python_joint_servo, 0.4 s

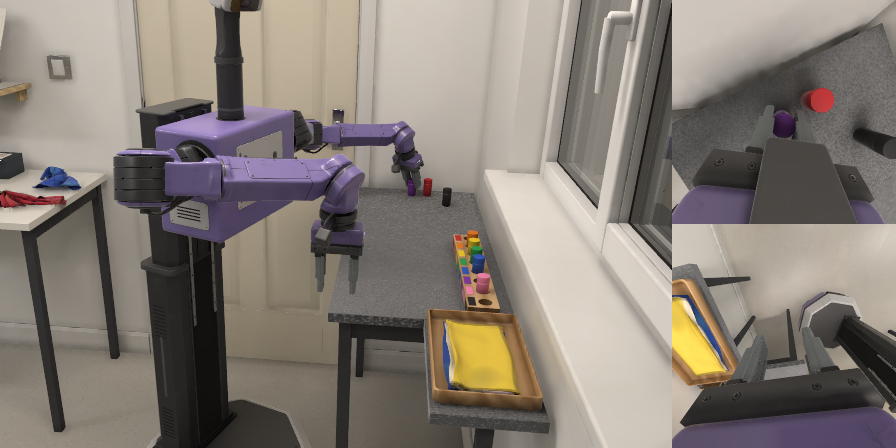R joints 125 60 60 117 -44 -100 -27, 445 -239 972, 0 0 -100, -94 -33 0, 50. L joints 122 118 63 71 40 77 -167, 226 853 847, 12 42 -90, 96 -27 0, 29. Torso joints 714. Base. Camera 909 -1235 1515, -40 85 -36, 90 43 2
right.servo_j([2.177, 1.044, 1.043, 2.041, -0.766, -1.742, -0.473])
right.gripper.move(0.050)
left.servo_j([2.124, 2.062, 1.108, 1.232, 0.695, 1.343, -2.922])
left.gripper.move(0.029)
torso.move(0.714)
base.move(0.000, 0.000, 0.000)

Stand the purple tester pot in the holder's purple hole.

left.servo_j([2.003, 2.149, 1.280, 1.484, 0.639, 1.492, -2.938])
left.gripper.move(0.025)
